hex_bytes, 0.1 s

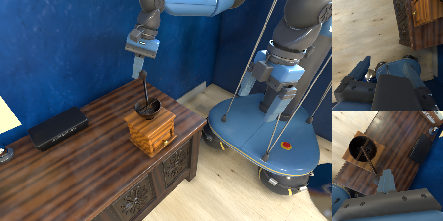R -118 341 542, -33 91 -25, -94 -32 10, 0. L 216 331 364, -15 99 -4, -30 -1 95, 94. Camera 570, -3 69 73, 100 5 0

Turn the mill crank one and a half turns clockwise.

7FF7097B88267FE7CBFFF800800800800800800000
